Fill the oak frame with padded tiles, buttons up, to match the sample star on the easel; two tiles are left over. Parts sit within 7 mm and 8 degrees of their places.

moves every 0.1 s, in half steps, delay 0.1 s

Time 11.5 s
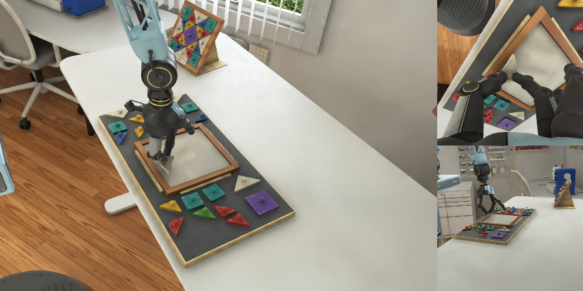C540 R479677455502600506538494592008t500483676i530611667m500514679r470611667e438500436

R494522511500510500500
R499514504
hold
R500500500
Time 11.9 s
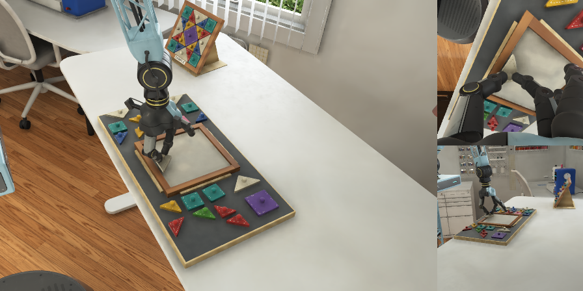C540 R477681459503600505547494588008t500483676i530611667m500514679r470611667e439503441

hold
R500500500500502500500
R497502503
R496504505
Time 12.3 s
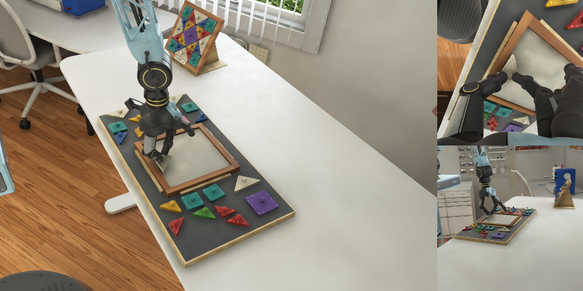C540 R477681459503600505548494588008t500483676i530611667m500514679r470611667e439503441

R499508504
R501512503
R500514500
R498512499
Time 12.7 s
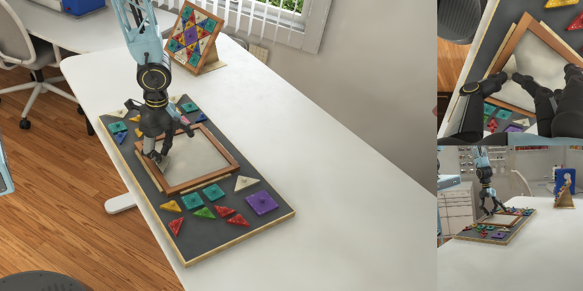C540 R477683460503600505548494588008t500483676i530611667m500514679r470611667e441505442

R496508499
R496504499
R498502499
hold
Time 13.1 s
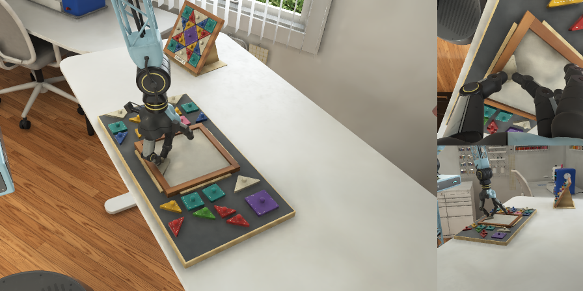C540 R477685460503600505548494588008t500483676i530611667m500514679r470611667e442505442

hold
R500500500t500503499m500496499
Rt500501500m500499500
R500498500t500499500m500501500
